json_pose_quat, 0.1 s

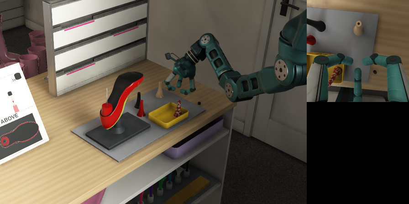R 561 -308 969, 22 -2 -98, -65 -75 -13, 25, tips 0 -22 136, 18 10 135, -18 10 136. Base. Camera -67 1321 1955, 35 -78 -52, -90 -44 5
{"arm": {"position": [0.561, -0.308, 0.969], "rotation": [0.027, -0.930, 0.350, -0.107], "gripper": 0.025, "thumb": [0.000, -0.022, 0.136], "index": [0.018, 0.010, 0.135], "middle": [-0.018, 0.010, 0.136]}, "base": [0.000, 0.000, 0.000]}

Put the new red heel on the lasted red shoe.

{"arm": {"position": [0.589, -0.276, 0.980], "rotation": [0.073, -0.904, 0.405, -0.119], "gripper": 0.021, "thumb": [0.000, -0.020, 0.135], "index": [0.016, 0.009, 0.135], "middle": [-0.016, 0.009, 0.135]}}
